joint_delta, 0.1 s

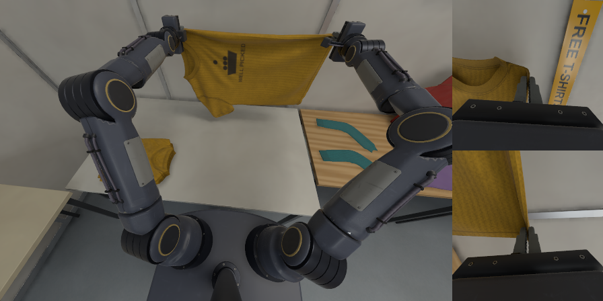R joints 19 38 26 53 -39 10 -87, 794 -354 550, 99 0 -14, 14 0 99, 4. L joints -8 37 -11 58 -7 3 -96, 796 271 550, 99 0 -14, 14 0 99, 4. Torso joints 593. Base. Head 6 56. Camera 45 7 795, 55 6 -83, 10 -100 0

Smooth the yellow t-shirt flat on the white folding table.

R501523510475497480492496 L515521518471495487495502 B500500500
